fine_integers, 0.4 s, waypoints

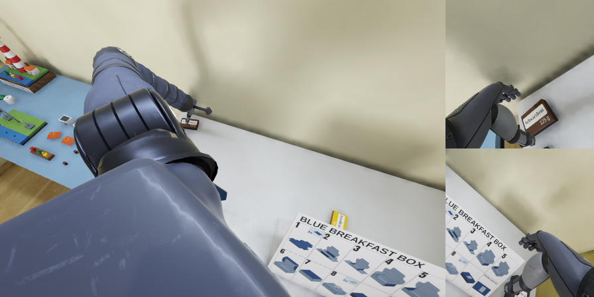R 456 -271 377, 6 0 -100, 77 64 4, 85, tips 15 -3 124, 21 97 126, 4 97 125, -12 98 122, -28 98 106. L 299 704 79, -19 17 -97, -67 -74 0, 87, tips 15 4 124, 21 -98 125, 4 -98 125, -12 -99 122, -28 -100 105. Base. Head 57 58. Camera 87 57 815, 28 44 -85, 84 -54 0
45606,-27105,37730,13083,27992,380,8467,1514,-284,12441,2095,9700,12552,401,9666,12513,-1237,9767,12193,-2774,9767,10579,29943,70375,7888,-28245,10955,3636,8748,1467,429,12419,2106,-9801,12545,353,-9837,12532,-1228,-9883,12168,-2754,-9956,10487,0,0,0,10013,10178

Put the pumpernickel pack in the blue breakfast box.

45539,-27084,37728,13109,27992,321,8571,1523,-311,12436,2091,9721,12537,404,9685,12513,-1240,9810,12195,-2774,9763,10581,29252,70622,3336,-28246,10960,3634,6933,1520,-1048,12565,2101,-8971,12644,355,-9310,12533,-1224,-9363,12167,-2739,-9463,10683,23,0,6,9992,10179
